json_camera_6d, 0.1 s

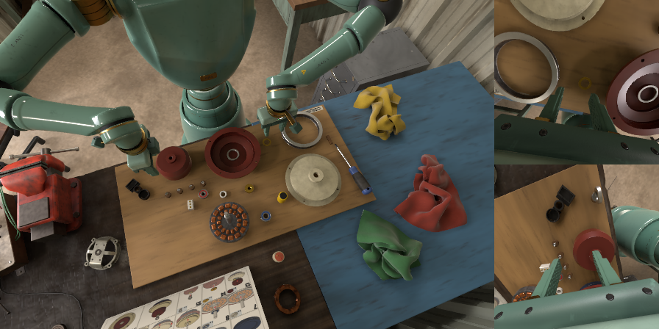R -272 -5 708, 0 37 93, -24 -90 36, 53. L 89 -116 815, 1 37 93, -94 31 -12, 43. Base. Camera 801, 0 -38 -93
{"right": {"position": [-0.272, -0.005, 0.708], "rotation": [-0.971, 0.222, -0.089, -0.239, -0.901, 0.363], "gripper": 0.053}, "left": {"position": [0.089, -0.116, 0.815], "rotation": [0.336, 0.874, -0.351, -0.942, 0.315, -0.118], "gripper": 0.043}, "base": [0.000, 0.000, 0.000]}

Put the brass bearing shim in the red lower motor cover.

{"right": {"position": [-0.316, 0.007, 0.695], "rotation": [-0.971, 0.220, -0.094, -0.239, -0.901, 0.361], "gripper": 0.053}, "left": {"position": [0.074, -0.096, 0.848], "rotation": [0.338, 0.871, -0.356, -0.941, 0.315, -0.123], "gripper": 0.043}, "base": [0.000, 0.000, 0.000]}
